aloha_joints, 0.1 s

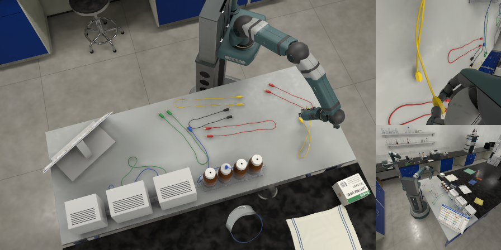R joints 28 63 65 95 98, 496 -193 86, -15 75 -64, -80 -47 -36, 2, tips 18 35 106, 18 59 107, 6 45 62. Torso joints 661. Base. Camera 297 -1255 1943, -17 37 -91, 93 37 -3
[0.483, 1.107, 1.136, 1.651, 1.707, 0.02, 0.018, 0.035, 0.106, 0.018, 0.059, 0.107, 0.006, 0.045, 0.062, 0.661, 0.000, 0.000, 0.000]

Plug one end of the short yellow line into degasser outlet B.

[0.506, 1.022, 1.194, 1.620, 1.403, 0.00, 0.020, 0.053, 0.095, 0.022, 0.041, 0.096, 0.006, 0.045, 0.063, 0.661, 0.000, 0.000, 0.000]
